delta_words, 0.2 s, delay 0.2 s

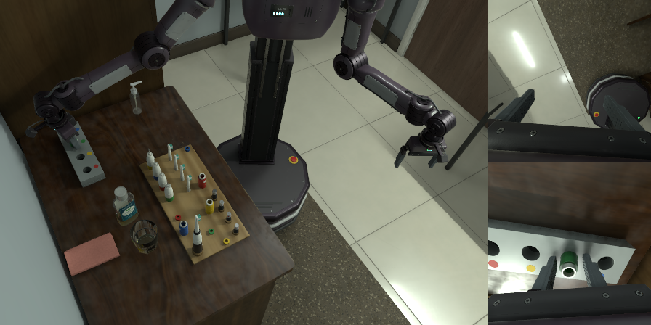R -510 1206 945, 12 99 10, -72 1 70, 40. L 660 1149 869, 0 100 0, -100 0 -4, 110. Base. Camera 1256, 6 80 59, 100 -7 0

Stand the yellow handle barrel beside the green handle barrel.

R right 29 up 19 away 16 tipleft 1 L right 0 tipaway 0 B500500500
